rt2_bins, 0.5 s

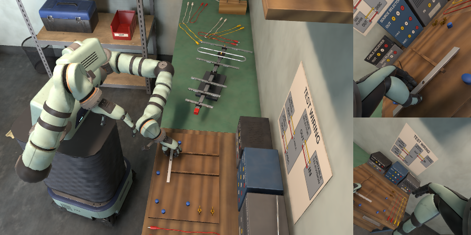R 483 -266 454, 0 0 -100, 100 0 0, 81, tips 13 -10 103, 18 89 104, 3 90 105. L 565 -44 31, 0 0 -100, -98 -21 0, 21, tips 12 -22 105, 17 -56 105, 3 -56 105. Base. Camera 814 -737 1134, -20 62 -76, 95 30 -1

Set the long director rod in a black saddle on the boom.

0 128 128 128 128 128 128 0 128 128 128 128 128 128 128 128 128 128 128 127 128 128 128 224 128 123 128 128 132 128 128 132 128 128 128 128
